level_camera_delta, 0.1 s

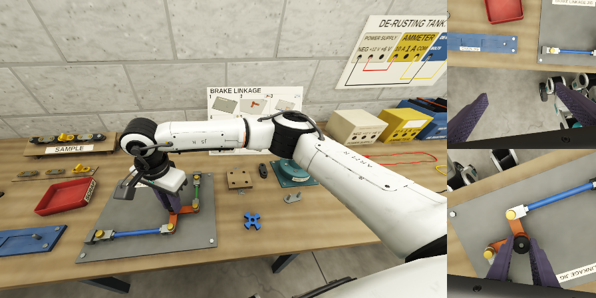R -157 429 234, 0 100 0, -92 0 38, 29. L -443 203 61, 0 100 0, 96 0 29, 128. Base. Camera 1260, 0 65 76, 100 0 0

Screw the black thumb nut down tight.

R499500500500558500471 L500500500 B500500500
